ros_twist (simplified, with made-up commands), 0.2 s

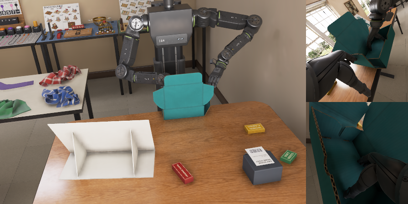R 447 -20 763, 3 1 -100, 84 55 3, 81, tips 13 -10 103, 17 89 104, 3 90 105, -11 90 102, -23 87 86. L 385 192 861, 17 -17 -97, -76 60 -24, 81, tips 13 10 103, 18 -88 105, 3 -90 105, -11 -90 102, -24 -88 86. Base. Camera 1999 -221 1666, -88 3 -47, 8 99 -8

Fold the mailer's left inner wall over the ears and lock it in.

right_twist: {linear: {x: 0.000, y: 0.000, z: 0.000}, angular: {x: 0.00, y: 0.00, z: 0.00}}
right_gripper: {position: 0.072}
right_thumb: {thumb_x: 0.000, thumb_y: 0.000, thumb_z: 0.000}
right_index: {index_x: 0.000, index_y: 0.000, index_z: 0.000}
right_middle: {middle_x: 0.000, middle_y: 0.000, middle_z: 0.000}
right_ring: {ring_x: 0.000, ring_y: 0.000, ring_z: 0.000}
right_little: {little_x: 0.000, little_y: 0.000, little_z: 0.000}
left_twist: {linear: {x: 0.049, y: -0.037, z: 0.020}, angular: {x: 0.49, y: -0.40, z: -0.72}}
left_gripper: {position: 0.081}
left_thumb: {thumb_x: 0.000, thumb_y: 0.000, thumb_z: 0.000}
left_index: {index_x: -0.003, index_y: -0.005, index_z: -0.002}
left_middle: {middle_x: 0.000, middle_y: 0.000, middle_z: 0.000}
left_ring: {ring_x: 0.000, ring_y: 0.000, ring_z: 0.000}
left_little: {little_x: 0.000, little_y: 0.000, little_z: 0.000}
cmd_vel: {linear: {x: 0.000, y: 0.000}, angular: {z: 0.00}}
